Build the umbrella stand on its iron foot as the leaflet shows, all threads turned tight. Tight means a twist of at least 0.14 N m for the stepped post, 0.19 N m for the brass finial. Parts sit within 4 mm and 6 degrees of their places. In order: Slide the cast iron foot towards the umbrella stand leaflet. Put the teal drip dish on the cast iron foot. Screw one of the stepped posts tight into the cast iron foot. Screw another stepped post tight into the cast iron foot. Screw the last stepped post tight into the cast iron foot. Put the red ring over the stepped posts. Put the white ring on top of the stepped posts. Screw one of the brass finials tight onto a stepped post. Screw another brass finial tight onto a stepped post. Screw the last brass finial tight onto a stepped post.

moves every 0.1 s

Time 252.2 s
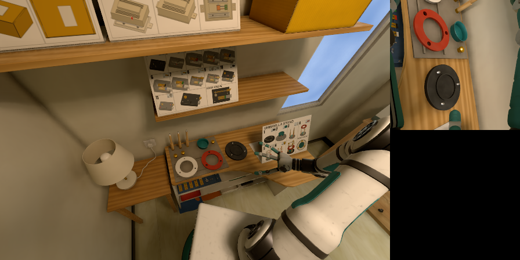C549 R591674351420543541545499589158t500410647i585472647m553573647r447573647l415472647e603558293

R499499499
Rt500498499i502499499m501502499r499502499l498499499
Rt500490495i510497495m506508495r494508495l490497495
Rt500481488i519494489m512516489r488516489l481494489
Rt500477483i523493484m514520484r486520484l477493484
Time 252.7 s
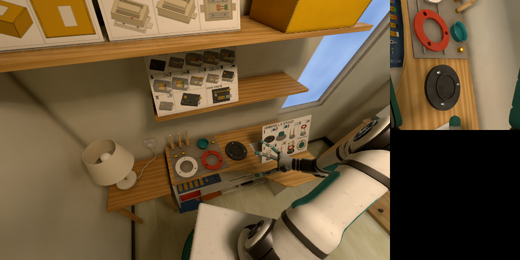C549 R591674351420543541545499589158t500396639i598468640m561584640r439584640l402468640e603557293

Rt500483485i518494486m511516486r489516486l482494486
hold
Rt500497497m503504496r497504496
hold
hold
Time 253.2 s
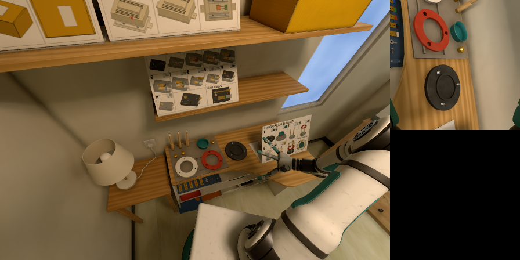C549 R591674351420543541545499589158t500383627i612464629m569596628r431596628l388464629e603557293

hold
R498501497499498499500
R494503494496496497500
R491505491494494494500
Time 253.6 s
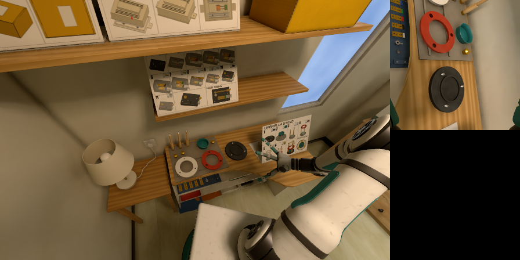C549 R589675349419547536541501591158t500383627i612464629m569596628r430596628l388464629e602557294

R490507488492491491500
R489509485490489489500
R490511485488488485500
R493514489487489480500
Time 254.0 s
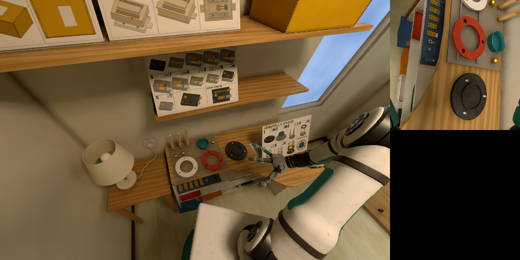C549 R586680343427566515527509596158t500383627i612464629m569596628r430596628l388464629e595553295

R498515496487491475500
R502513504489493472500
R505508512494494471500
R507503520499496471500
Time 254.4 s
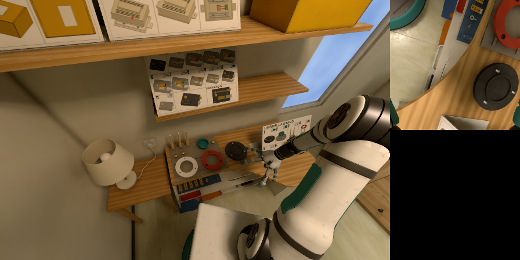C549 R588686345459591499522511597158t500383627i612464629m570596628r430596628l388464629e583547297

R506497529504498472500
R501491537509499474500
R496485542513500478500
R491481544515500482500
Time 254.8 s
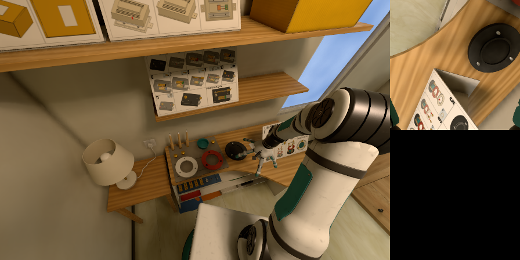C549 R589682363494599512522489597158t500383627i612464629m570596628r430596628l388464629e570542295

R486479543516500486500
R483479539516500490500
R482480533515499494500
R483481526513499496500
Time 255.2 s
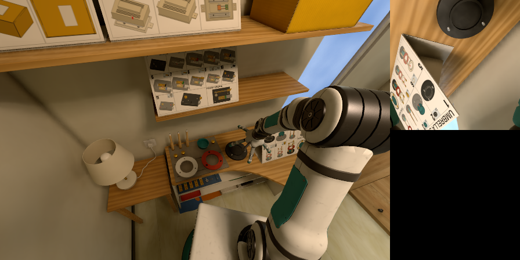C549 R582673380507594534518465592158t500383627i612464629m570596628r430596628l388464629e562539293

R486485519510499498500
R490490511507499499500
R496495504
hold
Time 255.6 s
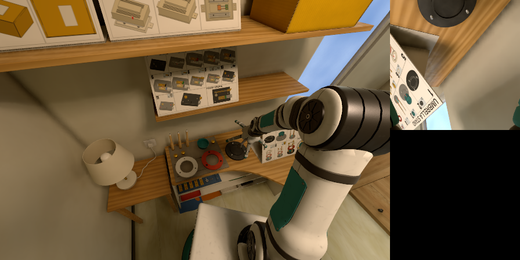C549 R578670385509591541517458589158t500383627i612464629m570596628r430596628l388464629e560538291

hold
hold
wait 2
R501499498
R501499497
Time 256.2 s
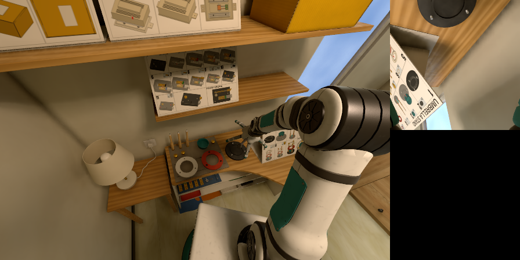C549 R578670385508591541517458589158t500383627i612464629m570596628r430596628l388464629e560538291

hold
hold
hold
R501500499
R501505499e500506500
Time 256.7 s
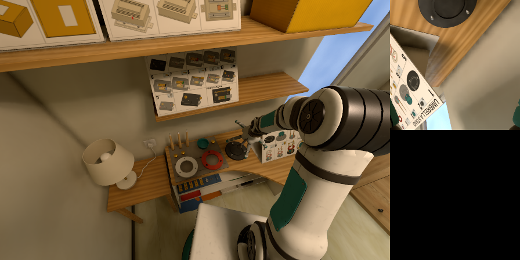C549 R578670385508591541517458589158t500383627i612464629m570596628r430596628l388464629e560537291

R501512499e500513500
R501518499e500519500
R501522499e500521501
R500525499e501523503
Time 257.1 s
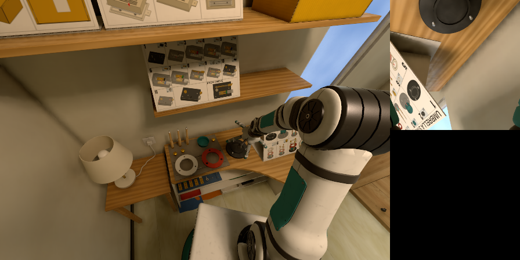C549 R579671385508591541517458589158t500383627i612464629m570596628r430596628l388464629e560537292

R500524499e500522502
R501520499e500521500
R501519498e500520499
R501519498e500520500
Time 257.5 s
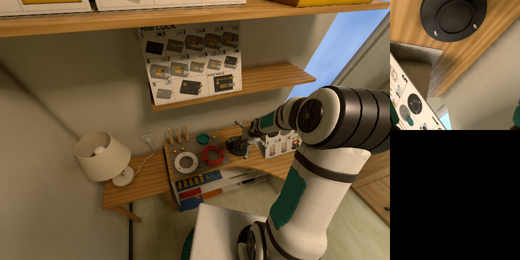C549 R579671385508591541517458589158t500383627i612464629m570596628r430596628l388464629e560537292

R500520499e500520501
R500518499e500520500
R501518499e500520499
R501520499e500521500
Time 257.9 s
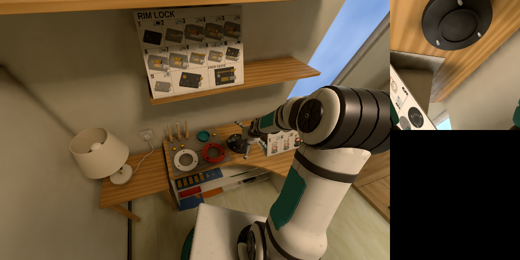C549 R579671385508591541517458589158t500383627i612464629m570596628r430596628l388464629e560537292

R501521499e500521501
R500519499e500520500
R500518499e500520499
R501519498e500520499
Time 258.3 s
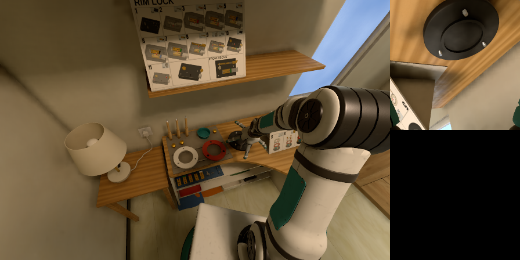C549 R578671385508591541517458589158t500383627i612464629m570596628r430596628l388464629e560537292

R501516498e500519498
R501511499e499516496
Re499509497
hold
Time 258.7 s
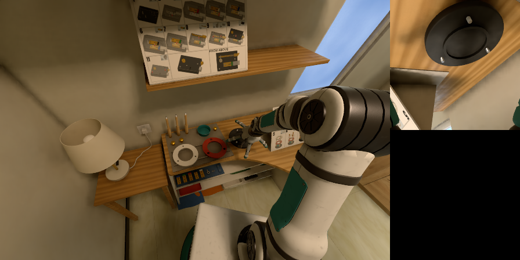C549 R579669385508591542517458589158t500383627i612464629m570596628r430596628l388464629e560537291

hold
hold
hold
R501503502499500500500t500501501i499501501m499499501r501499501l501501501
R502507507497500501500t500505503i495502503m497495503r503495503l505502503
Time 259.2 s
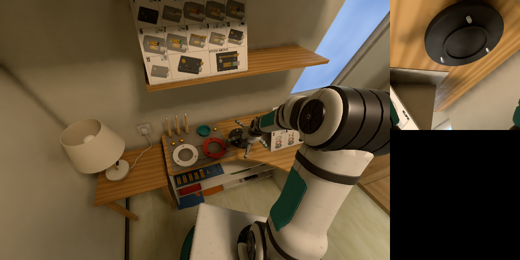C549 R579670385508591541517458589158t500383627i611464629m569596629r431596629l389464629e560538292

R503512514494500502500t500505504i494502504m497495504r503495504l506502504
R505515519491500502500t500505504i494502503m497496503r503496503l506502503
R506519523489500502500t500502501i497501502m498497502r502497502l503501502
R506520525489500502500t500510506i484505509m490486510r510486510l516505509
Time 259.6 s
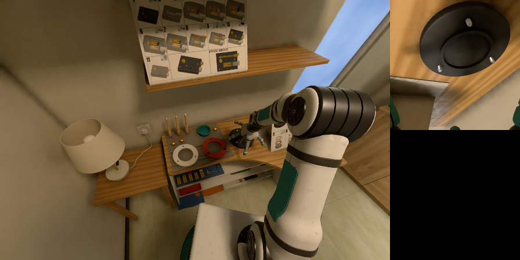C549 R580677393506596529518471594158t500389631i604466634m566590633r434590633l396466634e562545304

R506521525489500502500t500502502i499500500m499498501r501498501l501500500
R506520524489500502500t500505503i490503505m494492505r506492505l510503505
R505519523490501502500t500497499i507498496m503505496r497505496l493498496
R505517521491501502500
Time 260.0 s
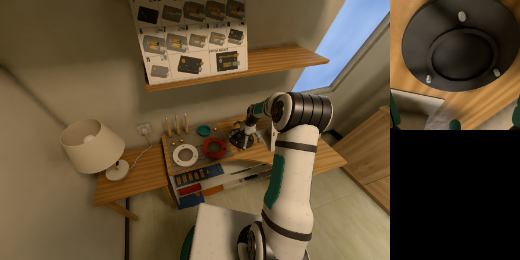C549 R582686403503599512519488597158t500394635i597468638m560583638r440583638l403469638e565559318

R504513515493500502500
R503508509496500501500
R502503504498500500500
hold
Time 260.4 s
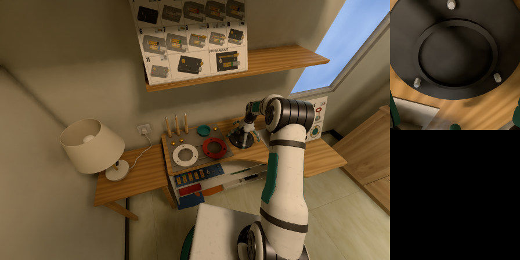C549 R583691408501600504519496598158t500391634i604467634m564588634r436588634l396467634e566568324

R500499499
hold
hold
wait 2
R501499500
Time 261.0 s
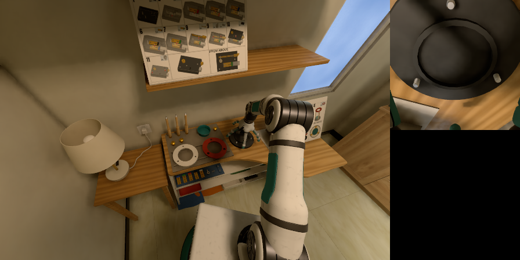C549 R583691408501600504519496598158t500391634i604467634m564588634r436588634l396467634e566568324

hold
hold
hold
R500501499500500501500
R500504499
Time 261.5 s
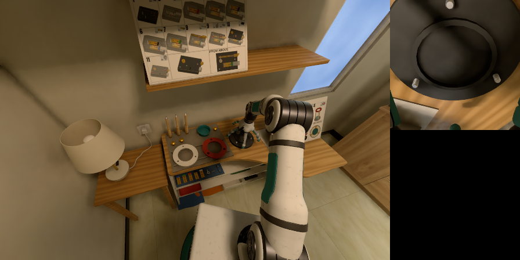C549 R583691408501600504519496598158t500391634i604467634m564588634r436588634l396467634e566568325

R501508499499500500500
R501512500498500500500t500502501i499500500m499498501r501498501l501500500
R500514500498500501500t500505504i496501503m497496504r503496504l504501503
R500513499i496501503m497496504r503496504l504501503
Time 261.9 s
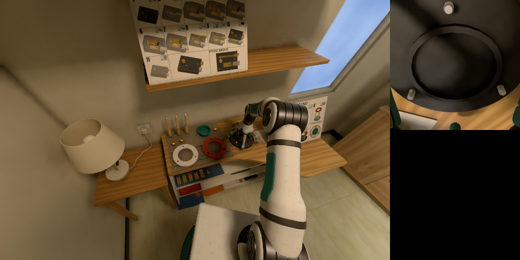C549 R583697408500600501519499598158t500394636i602467636m562586636r438586636l398467636e567572327

R501509499499500500500t500504503i495501504m497496504r503496504l505501504
R501504499t500504503i495502504m497495504r503495504l505502504
Rt500504503i495502504m497495504r503495504l505502504
Ri494502504m497495504r503495504l506502504
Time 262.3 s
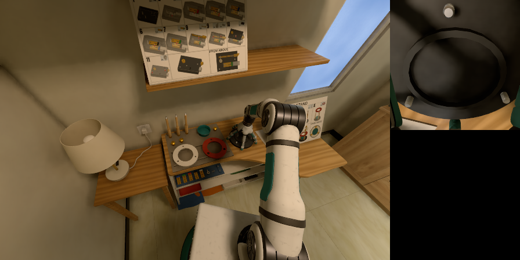C549 R583699408500600500519500598158t500399640i596469640m559581641r441581641l404469640e567574328

Rt500504503i494502504m497496504r503496504l506502504
Rt500504502i494502503m497495503r503495503l506502503
Rt500504503i495502503m496494504r504494504l505502503
Rt500504502i496501503m496494503r504494503l504501503
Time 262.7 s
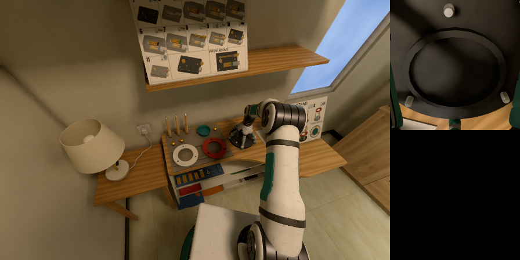C549 R583699409500600500519500598158t500403643i590471644m555575645r445575645l410471644e567574328

Rt500503502i497501502m497496502r503496502l503501502
Rt500504502i500499500m499500500r501500500l500499500
Rt500504502r500501500
Rt500500499i497501501m499499500r501499500l503501501
Rt500512504i478507507m487482507r513482507l522507507
R502500497t500526507i458514508m474464508r526464508l542514508
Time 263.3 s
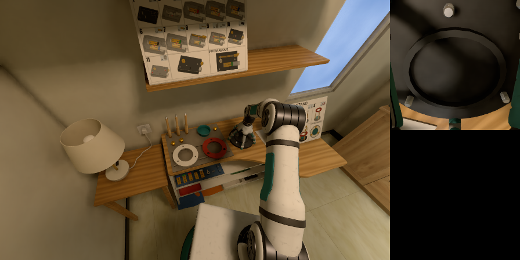C549 R583699409500600500519500598158t500408645i587471645m554574646r446574646l413471645e567574328

R503500493500499500500t500537507i443519505m465451504r535451504l557519505
R505500486500498500500i444519504m465452503
R508500480500497501500
R511501474500495501500t500535505i443517504m465452504r534452504l555517503
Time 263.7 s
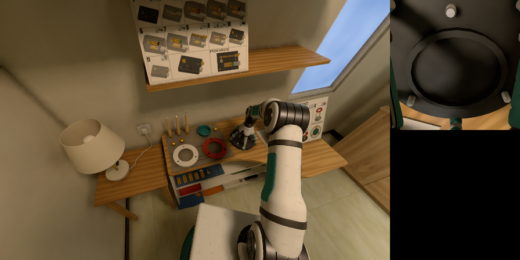C549 R585698404500600500516500599158t500411646i587473646m554574645r448574646l415473646e568572326

R512501473501495500500
R511500473501496501500
R511500474501496501500
R511500475501495500500
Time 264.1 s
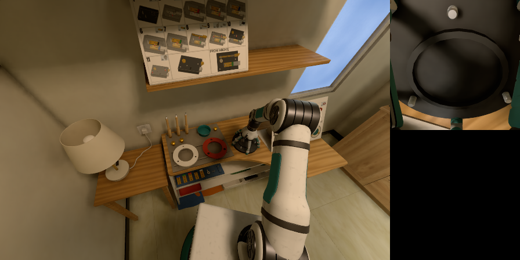C549 R588698396501600500510500599158t500412646i587474646m555576645r448576645l415475647e570567322

R512500471501495501500
R513500470501495501500
R513500470501495501500
R512500471501496501500
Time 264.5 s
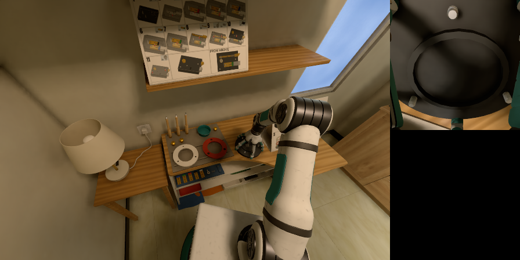C549 R592698388500600500504500600158t500412646i587474646m555576644r449576645l415475647e572563319

R512500471501496501500
R511500472501496501500
R511500472501496501500
R510500474501496501500
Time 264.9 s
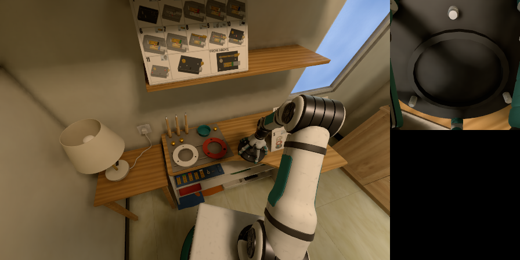C549 R596698380500600500499500600158t500413647i588474646m555576644r449577645l415475647e573559315

R509500476501496501500
R507500482501498501500
R504500489
R502500493
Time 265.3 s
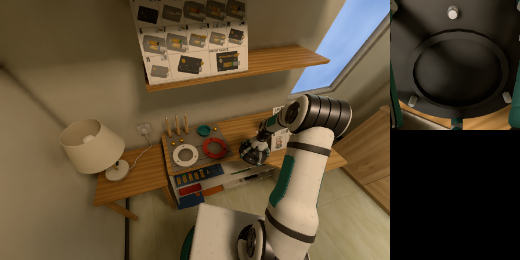C549 R597698377500600500497500600158t500412646i587474646m555576645r449576645l415475647e574558314

R501500495501500501500
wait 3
Rt500517504i471508507m482476508r516475507l528508506
Rt500501500i500500501m500500501r500500501l500500501
Rt500499500i501500500m501500500r500501500l499500500
Rm500499500
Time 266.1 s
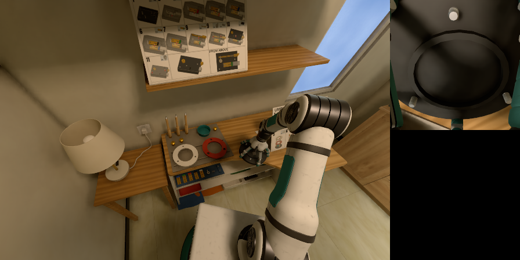C549 R597698377500600500497500600158t500411646i590474645m557579643r447580644l413475646e574558314

R501500497t500499500i499499499m499498500r500498500l501499500
Rt500498500i500499499m499498500r500498500l500499500
Rt500495498i504497497m502501498r498500498l496498497
Rt500491495i508495493m504505495r494503495l492495494
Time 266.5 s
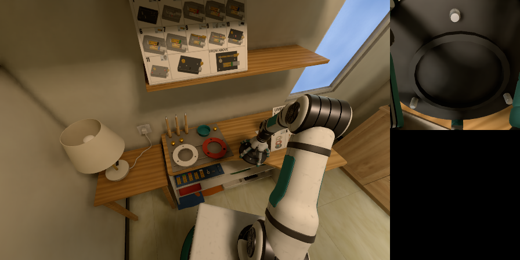C549 R597699377500600500497500600158t500408646i591473644m558580642r446580643l412474646e574558314

Rt500489493i510495492m507508492r491506492l490495493
Rt500488492i511495492m507510491r490508491l489495492
Rt500489492i511496493m507509493r492509493l490496493
Ri507497496m503505497r496505497l493497495
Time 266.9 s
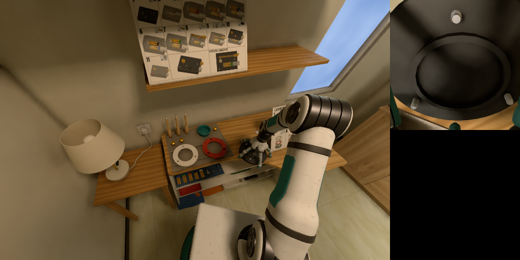C549 R597699377500600500497500600158t500394637i603467635m565589633r436588634l400468637e574558314

Ri503499498m501502499r500501499
Ri499500500m499498501r502498501
Ri498501501m498497502
R500499500
hold
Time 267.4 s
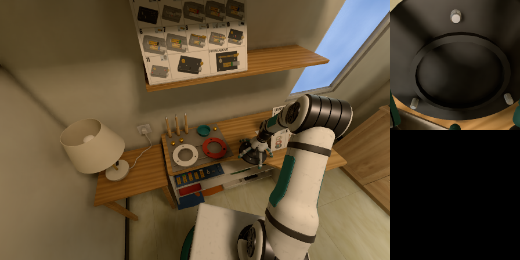C549 R597699377500600500497500600158t500391634i604466634m565589634r436588634l397467635e574558314

R500499500
R500499500
R500499500
R500495500
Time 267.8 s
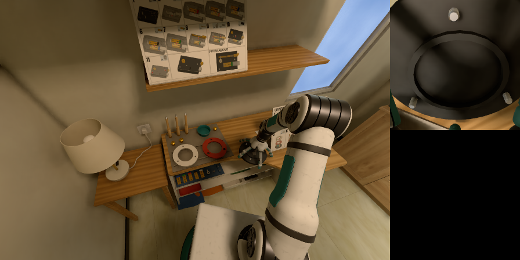C549 R596698377500600500497500600158t500391634i604466634m565589634r436588634l396467634e574558315

R500487500
R500477500
R499467500
R494464501503498499500t500504503i496501503m498497502r502497503l503501502
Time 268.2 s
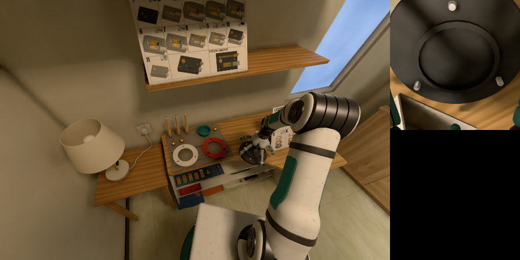C549 R596689378500600501497499600158t500391634i604467634m565589634r436588634l396467634e572553310

R487468504507494498500t500507506i493502506m496494505r504494506l506502505
R479477508511490497500t500510508i490503508m494492507r506491508l509503507
R472485512515487496500t500511508i489503508m493491508r507490508l511503508
R468490514517485495500t500511506i489503507m493491507r507490507l511503507
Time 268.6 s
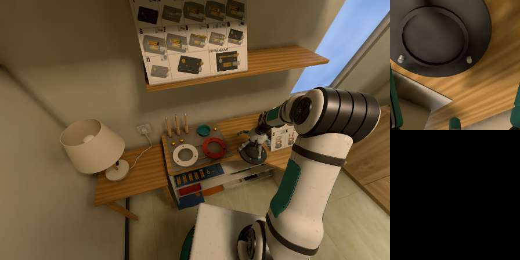C549 R588679382503599517483484597158t500401642i595469641m559581640r442580642l405469641e566545302

R466492514518484494500t500511505i489504505m493491506r507491505l511503506
R464493516516483493500t500509503i489504503m493491504r507491503l511504503
R461493518512483493500t500506501i489504501m494491502r506492501l511504501
R457493520508481494500t500504500i491503500m495492501r506492500l510503500
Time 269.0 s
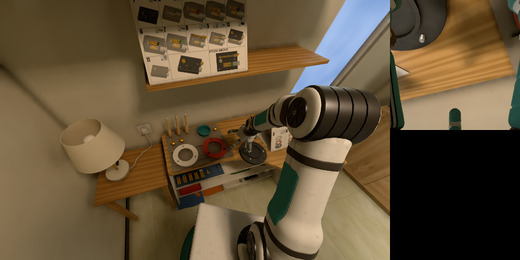C549 R572676390506592539457467584156t500413647i581474646m551570646r450568647l419474646e559542299

R453494522505480495500t500504500i491503500m495493500r506492500l509503500
R451494523502479495500t500505500i491503500m494492500r506492500l509503500
R450494524501478495500t500507500i490503500m494492500r506492500l510503500
R452495523501479495500t500509500i494502500m494491500r503496500l505502500
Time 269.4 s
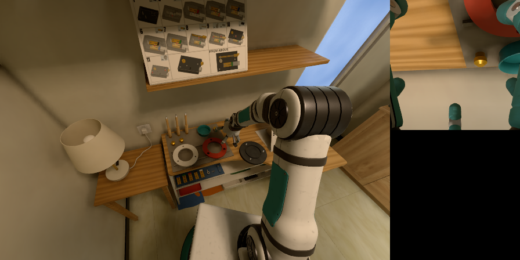C549 R551674401500590544430468564135t500420647i569478646m544560647r458558647l431478646e551544302

R456497521500481495500t500510500i494502500m497496500r503496500l506502500
R460498519498483495500t500510500i496501500m497496500r502497500
R464500517497484495500t500503500r501498500l503501500
R468502515496485496500t500501500i491503500m494492500r505493500l508503500
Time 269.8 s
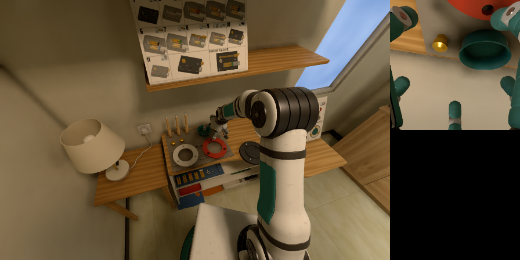C549 R532673410496591541413476544120t500431647i564479646m540554647r460555647l436479646e545548308

R469503514495486496500t500498500i499500500m499499500r501499500l501500500
R472505515493487496500t500502500
R476508515490490497500t500504500
R483513516486493497500
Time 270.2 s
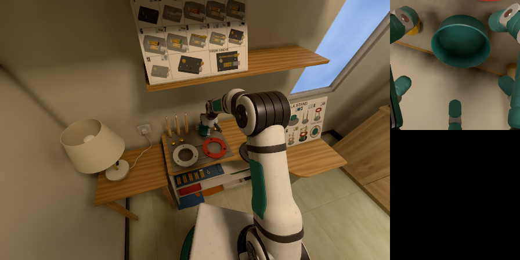C549 R520676416495595529405486529116t500432647i562480646m538553647r462553647l438480646e539557316

R490517516483496497500
R495517513484498497500
R498513509488500498500
R500507504493500499500
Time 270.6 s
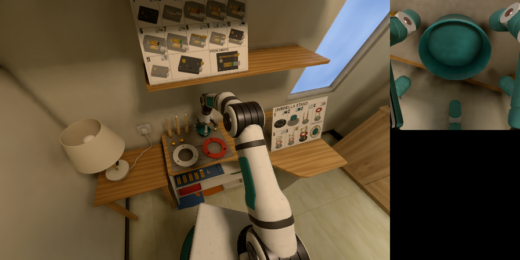C549 R517684421499600506404497527116t500434647i563480646m539553647r462553647l437480646e536574328

hold
hold
hold
hold
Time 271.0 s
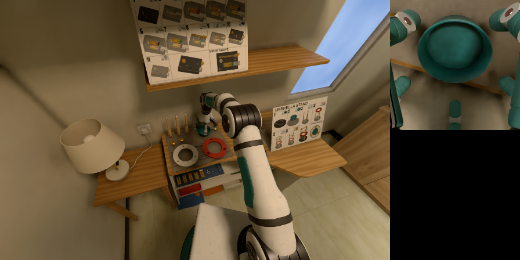C549 R517685422499600504404498527116t500434647i563480646m539553647r462553647l437480646e536576329

R500502499
R500505499499500499500t500503500i498501500m499499500r501498500l502501500
R501510499t500506500i494502500m497496500r503496500l505502500
R501514500498500500500r503496500l505502500
